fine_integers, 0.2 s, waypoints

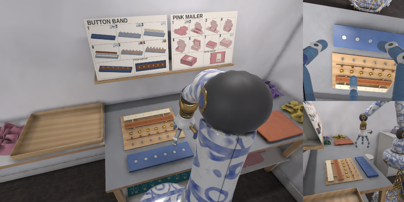R 390 -121 174, -1 0 -100, 38 92 0, 105, tips 0 -63 147, 51 30 147, -51 30 147. Base. Head -15 41. Camera 22 129 768, 73 -19 -66, -26 -97 0
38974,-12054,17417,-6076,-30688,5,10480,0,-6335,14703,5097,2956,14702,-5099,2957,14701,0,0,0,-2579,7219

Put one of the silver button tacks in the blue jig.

40641,-11822,15133,-7811,-30377,1,8807,0,-5577,14703,4195,2354,14702,-4196,2356,14702,17,-1,6,-2576,7223
